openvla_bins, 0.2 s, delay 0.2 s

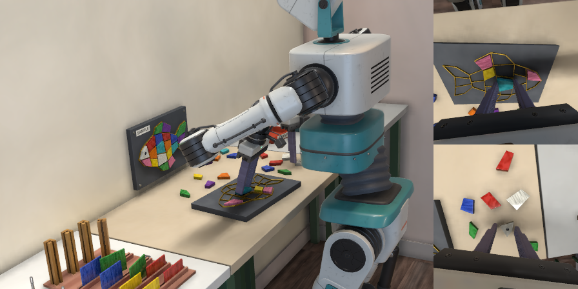R 298 47 2179, 7 95 29, 79 -23 57, 49. L 84 133 1899, -20 88 43, -47 30 -83, 42. Base. Camera 751, -8 -95 -30

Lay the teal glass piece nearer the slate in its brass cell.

128 129 129 128 128 128 98 128 129 129 128 128 128 74 128 128 128
